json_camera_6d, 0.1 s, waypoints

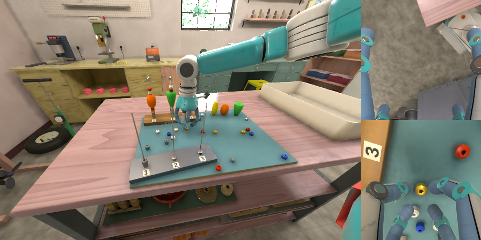R 25 12 497, 0 83 56, -31 54 -78, 29, tips 0 -22 123, 22 0 123, 0 21 123, -22 0 123. L -429 -118 61, 0 83 56, 85 -30 43, 126, tips 0 73 123, 73 0 123, 0 -73 123, -73 0 123. Base. Head -32 34. Camera 341, 0 -82 -57
{"right": {"position": [0.025, 0.012, 0.497], "rotation": [0.950, 0.178, -0.257, -0.312, 0.536, -0.785], "gripper": 0.029, "thumb": [0.000, -0.022, 0.123], "index": [0.022, 0.000, 0.123], "middle": [0.000, 0.021, 0.123], "ring": [-0.022, 0.000, 0.123]}, "left": {"position": [-0.429, -0.118, 0.061], "rotation": [-0.526, -0.479, 0.703, 0.851, -0.297, 0.434], "gripper": 0.126, "thumb": [0.000, 0.073, 0.123], "index": [0.073, 0.000, 0.123], "middle": [0.000, -0.073, 0.123], "ring": [-0.073, 0.000, 0.123]}, "base": [0.000, 0.000, 0.000], "head": [-0.551, 0.601]}

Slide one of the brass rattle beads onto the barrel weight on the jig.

{"right": {"position": [0.023, 0.028, 0.506], "rotation": [0.950, 0.173, -0.261, -0.313, 0.539, -0.782], "gripper": 0.020, "thumb": [0.000, -0.017, 0.123], "index": [0.017, 0.000, 0.123], "middle": [0.000, 0.016, 0.123], "ring": [-0.018, 0.000, 0.123]}, "left": {"position": [-0.429, -0.118, 0.061], "rotation": [-0.524, -0.482, 0.703, 0.852, -0.296, 0.432], "gripper": 0.126, "thumb": [0.000, 0.073, 0.123], "index": [0.073, 0.000, 0.123], "middle": [0.000, -0.073, 0.123], "ring": [-0.073, 0.000, 0.123]}, "base": [-0.001, 0.000, -0.001], "head": [-0.536, 0.599]}
